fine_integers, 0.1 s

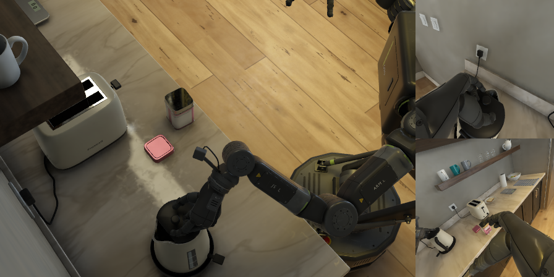R 340 -59 417, 23 81 -54, 96 -28 -1, 96, tips 15 -12 123, 21 106 124, 4 106 125, -13 107 122, -28 104 102. L 628 529 244, 69 6 -72, 9 -100 0, 35, tips 15 -13 124, 16 -82 125, 6 -43 75, -10 -40 66, -21 -39 60. Camera 500 1007 1447, 6 -51 -86, -99 -12 1
33994,-5900,41707,-18750,-13997,-10225,9600,1492,-1201,12307,2112,10563,12425,394,10631,12533,-1256,10666,12163,-2816,10434,10224,62767,52857,24361,-28779,-1290,-11698,3483,1524,-1266,12434,1556,-8152,12506,599,-4347,7454,-969,-4031,6567,-2132,-3894,5972

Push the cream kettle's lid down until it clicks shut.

34006,-5885,41706,-18743,-14003,-10244,9600,1492,-1200,12307,2112,10562,12425,393,10631,12533,-1256,10666,12164,-2816,10434,10224,62794,52911,23223,-28774,-1287,-11712,3498,1527,-1257,12433,1559,-8170,12507,597,-4347,7464,-974,-4038,6542,-2110,-3877,6011
